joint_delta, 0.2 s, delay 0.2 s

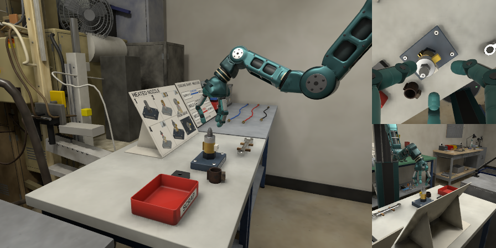R joints -5 25 89 23 -77 143, 579 83 171, 9 -1 -100, -73 -68 -6, 55, tips 0 -36 153, 31 18 153, -31 18 152. Torso joints 844. Base. Camera 46 781 369, 68 -70 -24, -72 -70 0

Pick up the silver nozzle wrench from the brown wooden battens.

R606390620553607403503t500499500i501501500m499501500 B500500500
